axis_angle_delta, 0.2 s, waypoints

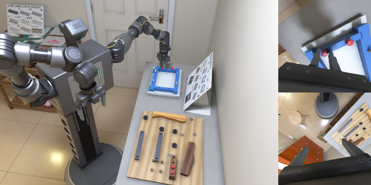R 364 -130 495, 0 0 -100, 0 100 0, 110. L 10 795 67, 0 0 -100, 99 -11 0, 27. Base. Camera 1043 -508 1282, -53 52 -67, 71 70 -1

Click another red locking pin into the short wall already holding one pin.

right position: 0.0 0.0 0.0
left position: 0.0 0.0 0.0; rotation: 0.99 0.08 -0.12 0.1; gripper: 2.7
base: 0.0 0.0 0.0
